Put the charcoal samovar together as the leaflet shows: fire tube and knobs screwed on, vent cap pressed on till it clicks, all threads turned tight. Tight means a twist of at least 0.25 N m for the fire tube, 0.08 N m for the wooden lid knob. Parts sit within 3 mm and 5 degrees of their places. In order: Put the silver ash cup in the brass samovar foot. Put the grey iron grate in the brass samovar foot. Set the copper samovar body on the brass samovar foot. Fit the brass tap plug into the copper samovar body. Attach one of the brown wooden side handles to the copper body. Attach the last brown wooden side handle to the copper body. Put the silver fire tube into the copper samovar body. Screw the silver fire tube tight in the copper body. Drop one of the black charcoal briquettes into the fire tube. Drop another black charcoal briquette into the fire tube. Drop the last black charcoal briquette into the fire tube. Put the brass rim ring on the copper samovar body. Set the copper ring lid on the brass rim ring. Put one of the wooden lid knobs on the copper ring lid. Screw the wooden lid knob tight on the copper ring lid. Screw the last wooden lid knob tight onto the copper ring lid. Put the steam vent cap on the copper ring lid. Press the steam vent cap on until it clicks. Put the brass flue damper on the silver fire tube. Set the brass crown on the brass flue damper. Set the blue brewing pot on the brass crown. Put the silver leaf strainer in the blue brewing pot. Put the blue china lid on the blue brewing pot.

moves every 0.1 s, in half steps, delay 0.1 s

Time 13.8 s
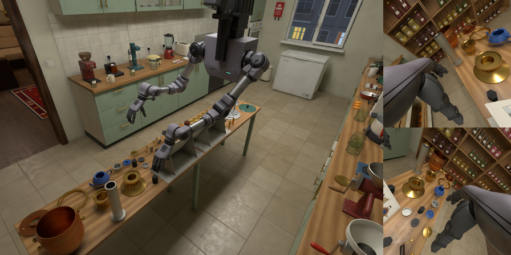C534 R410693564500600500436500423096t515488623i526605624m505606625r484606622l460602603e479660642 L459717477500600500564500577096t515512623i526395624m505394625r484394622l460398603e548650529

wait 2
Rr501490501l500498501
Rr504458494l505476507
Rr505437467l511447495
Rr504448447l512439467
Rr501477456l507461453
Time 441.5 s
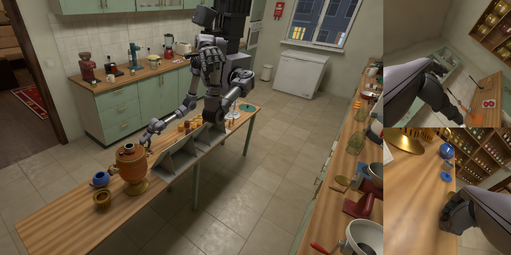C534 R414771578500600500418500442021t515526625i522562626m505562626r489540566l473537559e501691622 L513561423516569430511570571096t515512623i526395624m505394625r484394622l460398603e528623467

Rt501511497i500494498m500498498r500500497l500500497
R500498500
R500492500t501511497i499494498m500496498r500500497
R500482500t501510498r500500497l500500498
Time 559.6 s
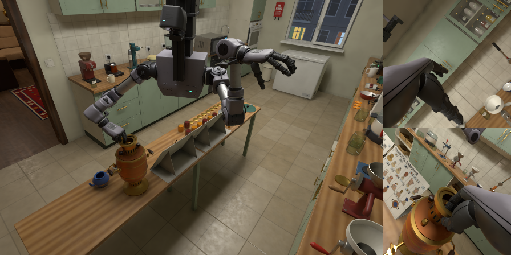C534 R402685487513599501595488472002t515538623i521555623m505554624r488543555l472541551e363658568 L572561422561569462458570558096t515512623i526395624m505394625r484394622l460398603e552623463

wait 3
Rt502517494i499491497m500494497
R498500498t501508498i500496499m500497499
Rt500499500i500499500m500501500
Ri500500499
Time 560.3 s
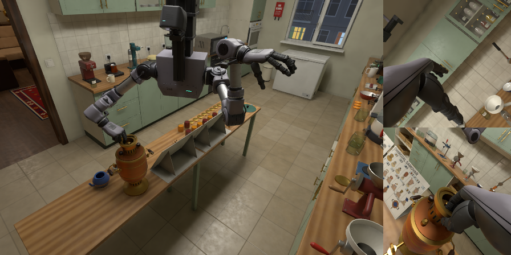C534 R402685487513599501595488472003t515537623i521556624m505554624r488543555l472541551e363659568 L572561422561569462458570558096t515512623i526395624m505394625r484394622l460398603e552623463

R500500500i500501500m500501500
Rt500500499m500501500
Rt500499500i500502500m500502500
Rt500494500i501506500m500508500r500499502l500499501
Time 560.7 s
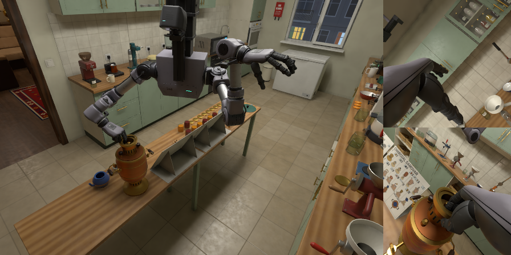C534 R402686487513599501595488472007t515535623i521558624m505556624r488543555l472541551e363659568 L572561422561569462458570558096t515512623i526395624m505394625r484394622l460398603e552623463

Rt501488501i501513501m500514501r500499505l501498505
Ri501512501m500513501r500499505l501497505
Rt500493501i501507501r500499505l501498506
Rr500499505l500499504
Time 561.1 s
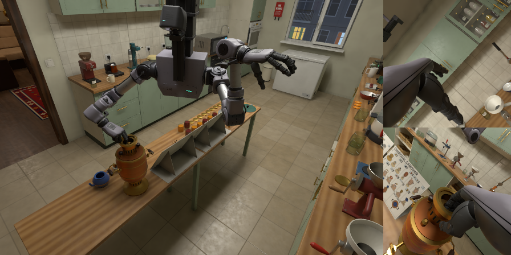C534 R402685487513599501595488472030t515524624i523570625m505569625r488542560l473538555e363659568 L572561422561569462458570558096t515512623i526395624m505394625r484394622l460398603e552623463

R500498500r500499505l500500503
R500492500r500499503l500500502
R500484500r500499502
R498472500
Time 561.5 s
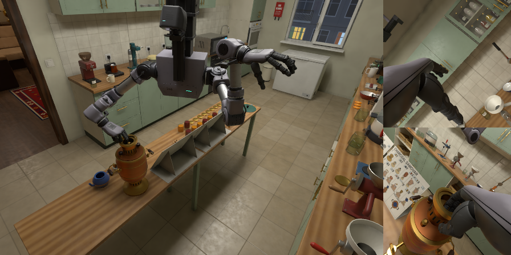C534 R402684487513599501595488472033t515523624i523570625m505571625r489540565l473537559e362657568 L572561422561569462458570558096t515512623i526395624m505394625r484394622l460398603e552623463

R496460497500502502500t500498500i500502500m500502500
R485450491499508504500t500495500i501506500m500505500
R474444485501514506500t500491500i501509500m500509500
R455454476501522508500t500489500i501511500m500510500
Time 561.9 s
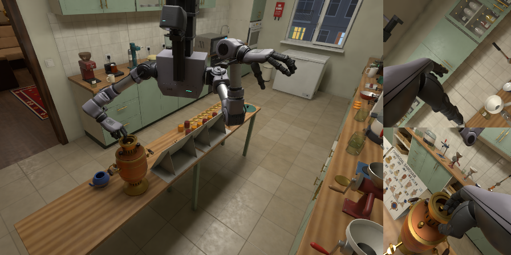C534 R400675486511599501594490468039t515520624i523574625m505574625r489540566l473537559e356648567 L572561422561569462458570558096t515512623i526395624m505394625r484394622l460398603e552623463

R445472468501528508500t500489500i501511500m500511500
R433494466501532506500t500489500i501511500m500511500
R427514465500534502500t500489500i501511500m500511500
R421530466500536500500t500488500i501511500m500511500
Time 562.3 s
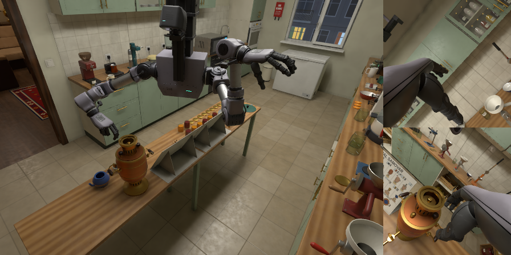C534 R387670479506600500586495448067t515507624i524588625m505588625r489540566l473537559e352641568 L572561422561569462458570558096t515512623i526395624m505394625r484394622l460398603e552623463

R423538466502536500500t500490500i501508500m500509500
R432538470502532500500t500494500
R440534473500526502500
R456522482500518502500
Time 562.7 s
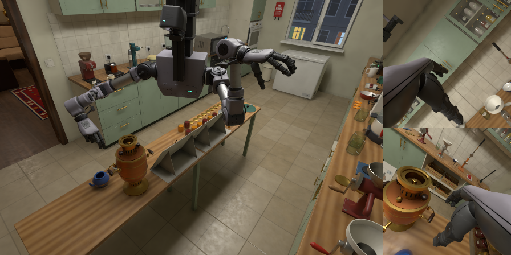C534 R371678472507600500570495429088t515495624i525598625m505598625r489540566l473537559e354645567 L572561422561569462458570558096t515512623i526395624m505394625r484394622l460398603e552623463

R474514487500512502500
R487508494500506502500
hold
hold
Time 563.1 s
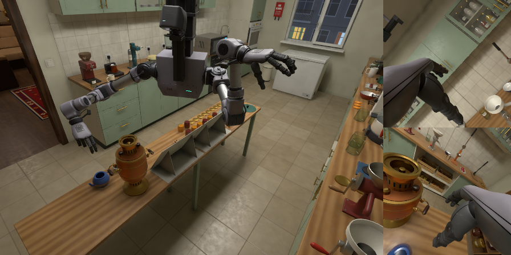C534 R366681469506600499564496423088t515495624i525598625m505598625r489540566l473537559e355646566 L572561422561569462458570558096t515512623i526395624m505394625r484394622l460398603e552623463

R502500500500500500500
B499501500
R500500500 B491504500
B478511501
B467517501
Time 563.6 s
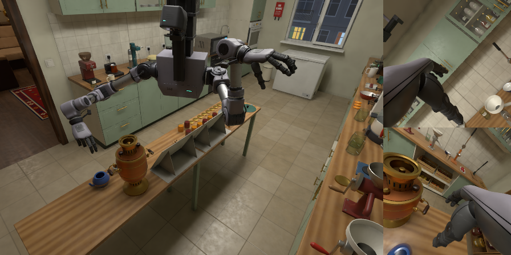C534 R367680471506600499564496423088t515495624i525598625m505598625r489540566l473537559e357646570 L573561424561569462458570558096t515512623i526395624m505394625r484394622l460398603e554623467

B462520501
B467517501
B480510501
hold
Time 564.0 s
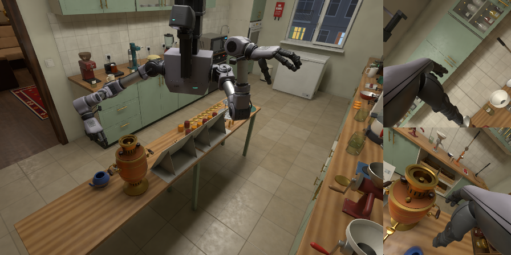C534 R378681485506600499564496424088t515495624i525598625m505598625r489540566l473537559e367646582 L584561438561569462458569558096t515512623i526395624m505394625r484394622l460398603e564623479

hold
hold
hold
hold
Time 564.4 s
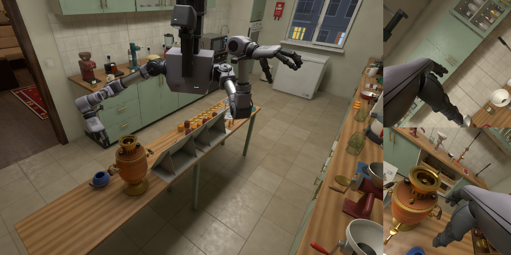C534 R378681485506600499564496424088t515495624i525598625m505598625r489540566l473537559e366646581 L584561438561569462458570558096t515512623i526395624m505394625r484394622l460398603e564623479

hold
R496512501500502500500
R491528503500506500500
R485552504500510502500
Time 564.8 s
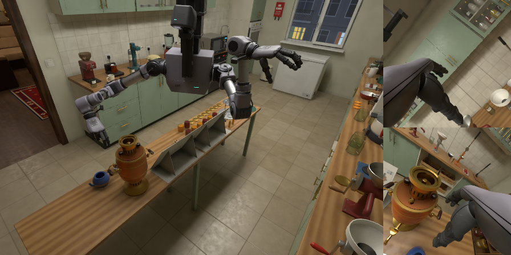C534 R377682485506600499564496423088t515495624i525598625m505598625r489540566l473537559e367647582 L584561438561569462458570558096t515512623i526395624m505394625r484394622l460398603e564623479

R479570504500514502500
R472590507502520502500
R468598507502522502500
R468600507502522502500
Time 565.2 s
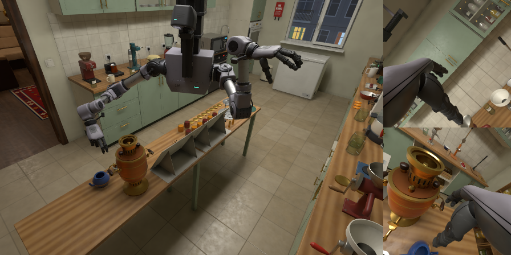C534 R372699486504600499554497416088t515495624i525598625m505598625r489540566l473537559e372656585 L584561438561569462458569558096t515512623i526395624m505394625r484394622l460398603e564623479

R468600507499520504500
R466604506499522504500
R468604507501522504500
R466604506501522504500
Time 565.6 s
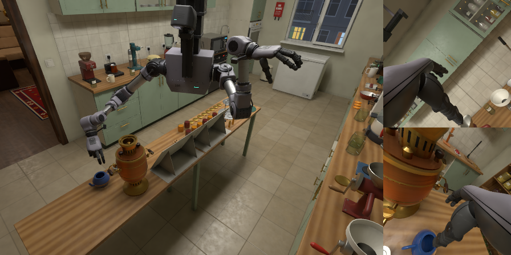C534 R365721487503600499539498408088t515495624i525598625m505598625r489540566l473537559e381666584 L584561438561569462458570558096t515512623i526395624m505394625r484394622l460398603e564623479

R466602506501522504500
R471590505499520504500
R475580504499516504500
R481558503499512504500
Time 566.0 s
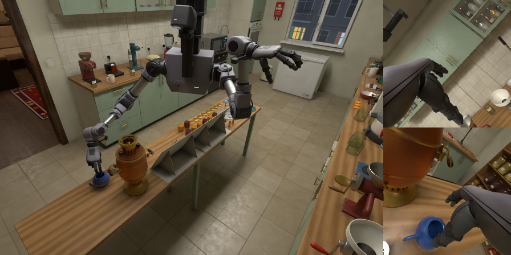C534 R358743489501600500525499403088t515495624i525598625m505598625r489540566l473537559e389673578 L584561438561569462458570558096t515512623i526395624m505394625r484394622l460398603e564623479

R488534500500508502500
R494516501
R498504500
hold
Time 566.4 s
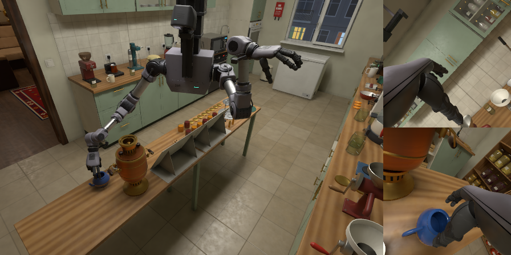C534 R356749489501600500520500402088t515495624i525598625m505598625r489540566l473537559e391674576 L584561438561569462458570558096t515512623i526395624m505394625r484394622l460398603e564623479

hold
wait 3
R500504500
R500510498
R500518498
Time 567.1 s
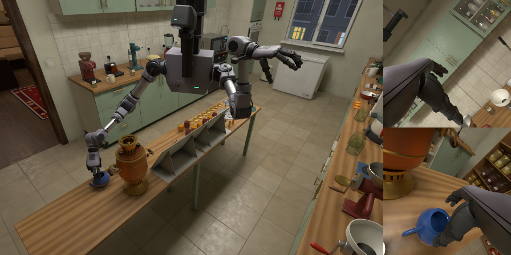C534 R356750489500600500520500402088t515495624i525598625m505598625r489540566l473537559e391674575 L584561438561569462458570558096t515512623i526395624m505394625r484394622l460398603e564623479

R498524500
R498526500
R498524498
R500518498502502500500
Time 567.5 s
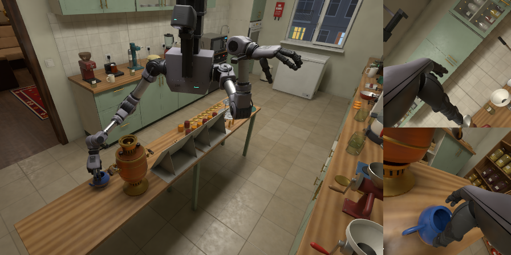C534 R356756489500600500520500402088t515495624i525598625m505598625r489540566l473537559e393675571 L584561438561569462458570558096t515512623i526395624m505394625r484394622l460398603e564623479

R500512498t500502500i500498500m500499500
R500506500500500502500t500505500i500495500m500495500
hold
Rt500505500i500495500m500495500
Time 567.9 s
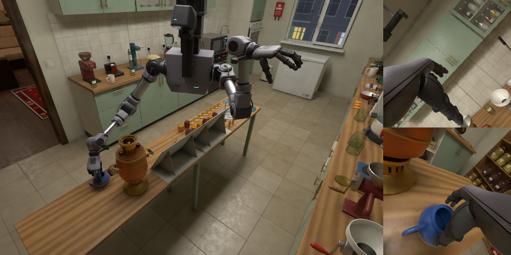C534 R355757489500600500520500402080t515499624i525594625m505595625r489540566l473537559e393675570 L584561438561569462458570558096t515512623i526395624m505394625r484394622l460398603e564623479

Rt500505500i500495500m500495500
Rt500505500i500495500m500495500
Rt500504500i500495500m500495500
Rt500505500i500495500m500495500
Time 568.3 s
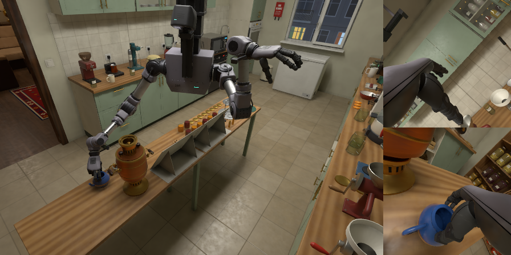C534 R355757489500600500520500402070t515504624i524588625m505589625r489540566l473537559e393676570 L584561438561569462458569558096t515512623i526395624m505394625r484394622l460398603e564623479

Rt500499500i500495500m500495500
Ri500499500m500495500
Rt500506500i500498500m500498499
Rt501520499i500493500m500494499r500500498l500500498
Rt502531497i499487499m500489498r500500497
Rt502531497i499485499m500487498l500500497
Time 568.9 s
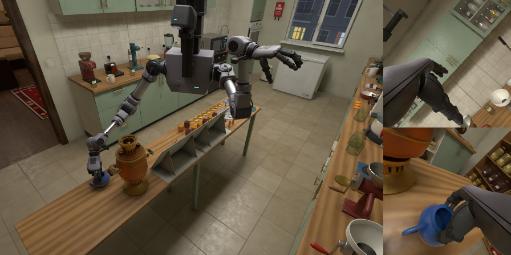C534 R355757489500600500520500402065t515506624i524586625m505586625r489540565l473537558e393676570 L584561438561569462458569558096t515512623i526395624m505394625r484394622l460398603e564623479

R500494500t502531496i499483499m500484498r500500497
R500484500r500500497l500500498
R500468498m500484497l500500498
R500454498r500500497l500500498
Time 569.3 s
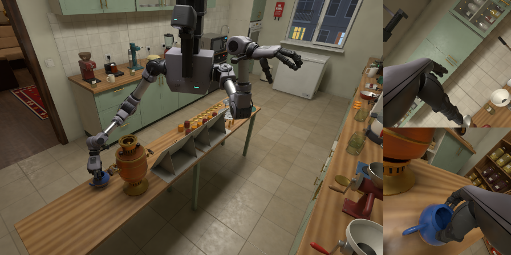C534 R356755489500600500520500402064t514507624i524585626m505585626r489540561l473537556e393675573 L584561438561569462458570558096t515512623i526395624m505394625r484394622l460398603e564623479

R503436496
R507424495r500501497l500501498
R510412492500502498500
R512408490
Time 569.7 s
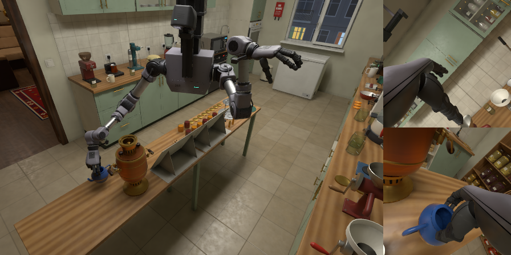C534 R357741488499600500520500402064t514506625i524585626m505585626r488540558l473538553e388672581 L584561438561569462458569558096t515512623i526395624m505394625r484394622l460398603e564623479

R514402490r500501499l500501498
R514404490500502500500
R516406491
R516404489t503531496r500501499l500501499
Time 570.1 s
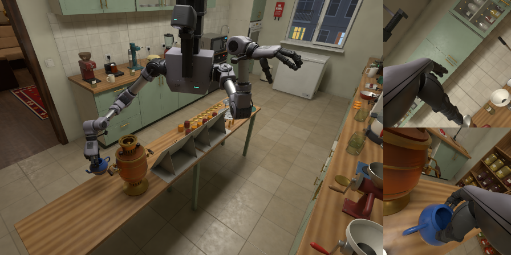C534 R360720486499600500518500402064t514506625i524585626m505585626r488542557l472539551e380665586 L584561438561569462458569558096t515512623i526395624m505394625r484394622l460398603e564623479

R518406489500502498500
R522408488
R531412483500504500500
R538412480500504500500
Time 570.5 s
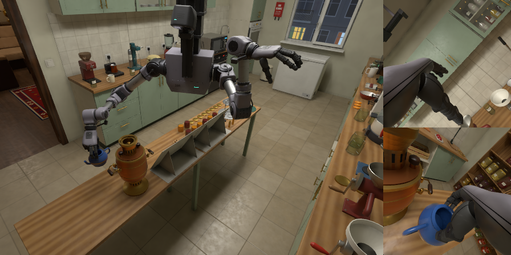C534 R365700484500600500517500401064t514506625i524585626m505585626r488542556l472540551e373657587 L584561438561569462458569558096t515512623i526395624m505394625r484394622l460398603e564623479

R538424480500504498500
R533440483500504500500
R529458487500504500500
R518474491
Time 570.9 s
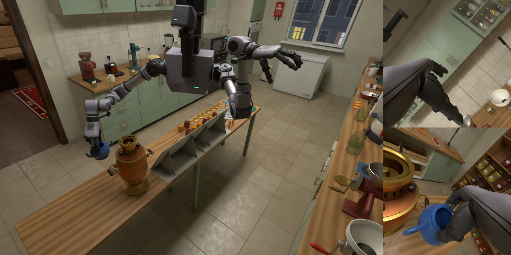C534 R373685480499600500513500401064t514506625i524585626m505585625r488542556l472540551e374657582 L584561438561569462458570558096t515512623i526395624m505394625r484394622l460398603e564623479

R507486495
Rt504531495
hold
hold
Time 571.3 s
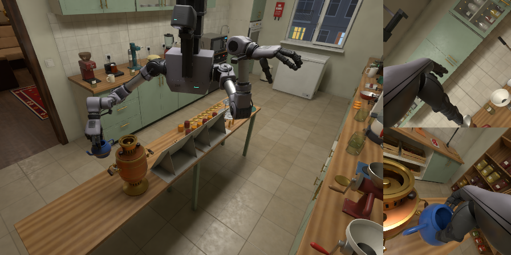C534 R375683479500600500512500401064t515506625i524585626m505585625r488542556l472540551e374658581 L584561438561569462458570558096t515512623i526395624m505394625r484394622l460398603e564623479

R500494500 L500496500
R500482500e498482502 L500484500e500484500
R498466500e500466502 L500468500e500468500
R498454500e498454502 L500454500e500456500
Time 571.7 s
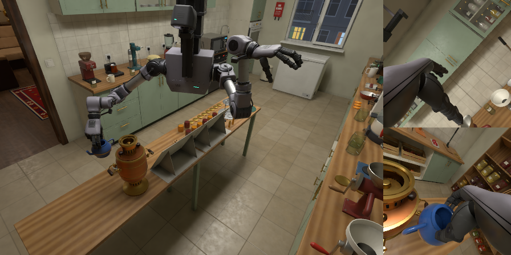C534 R375680479500600500513500401064t515507624i524585626m505585625r488542556l472540551e374654581 L584559438561569462458570558096t515512623i526395624m505394625r484394622l460398603e564619479

R500446500e494450501 L500446500e496448497
R500450500e496454499 L500452500e496454497
R500460500e500460500 L500462500e500462500
R500460500e500460500 L500462500e500462500
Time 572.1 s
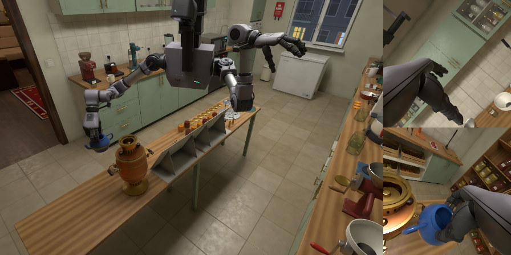C534 R374670479500600500513500401064t515507624i524585626m505585625r488542556l472540551e373644581 L584548438561569462458569558096t515512623i526395624m505394625r484394622l460398603e563609479

R500460500e500460500 L500462500e500462500
R498462498e502462500 L498464500e500464500
R500472500e506468501 L500474500e504472503
R500486500e506484501 L500488500e504486503
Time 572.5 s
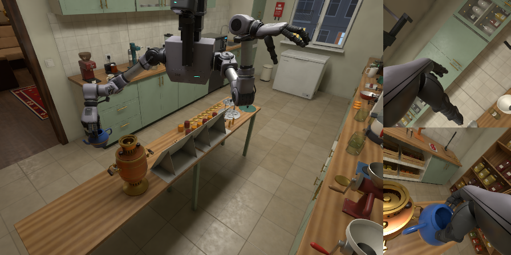C534 R374662479500600500513500401064t515507624i524585626m505585625r488542556l472540551e374636581 L584540438561569462458570558096t515512623i526395624m505394625r484394622l460398603e564601479

L500498500
Rt501531496
hold
hold
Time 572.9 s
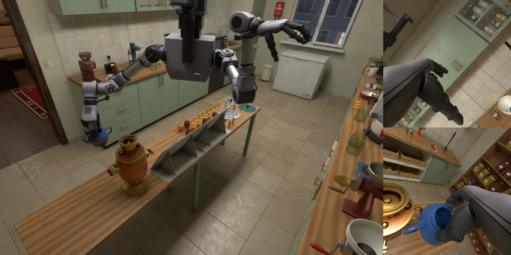C534 R374661479500600500513500401064t515507624i524585626m505585625r488542556l472540551e374636581 L584539438561569462458570558096t515512623i526395624m505394625r484394622l460398603e564601479

R510492502500502500500
R522484504
R539476507500504500500
R553468511500506500500
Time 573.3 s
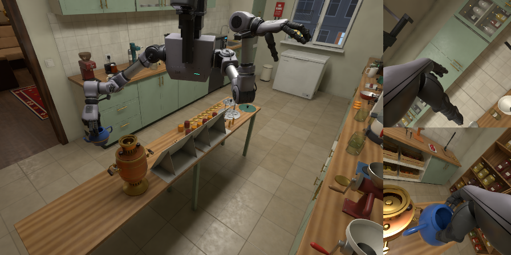C534 R378659480500600500511500401064t514506624i524585626m505585625r488542556l472540551e375637581 L584539438561569462458570558096t515512623i526395624m505394625r484394622l460398603e564601479

R571464514500506500500t504531496
R583466514500508500500
R591478512500510500500
R590494509500510500500
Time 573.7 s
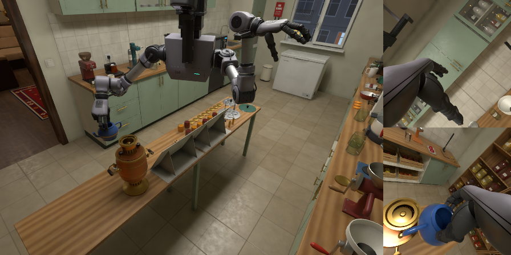C534 R394652483499600500505500400064t515506624i524585626m505585625r488542556l472540551e389651574 L584539438561569462458570558096t515512623i526395624m505394625r484394622l460398603e564601479

R580508508500510500500
R570514506502508500500
R552514503502506500500
R532508502502504500500
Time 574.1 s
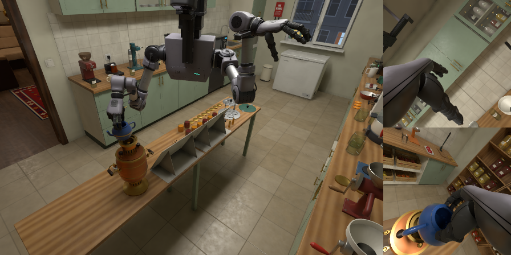C534 R409654485500600499499499400064t515506624i524585626m505585625r488542556l472540551e416664564 L584539438561569462458570558096t515512623i526395624m505394625r484394622l460398603e564601479

R514502500
hold
hold
hold
